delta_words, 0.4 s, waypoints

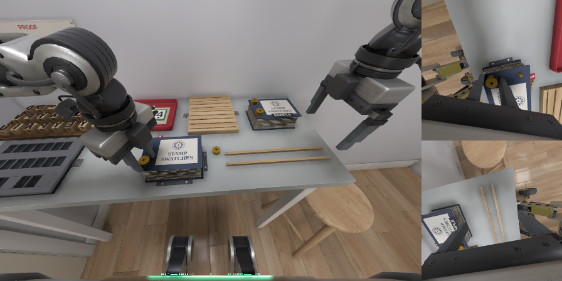R 270 221 243, 0 100 0, 8 0 -100, 110. L -156 274 182, 0 100 0, 38 0 92, 32. Base. Head 0 49. Camera 342, 0 75 66, 100 0 0

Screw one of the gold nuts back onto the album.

R right 0 L right 0 ccw 51 B500500500 E499500
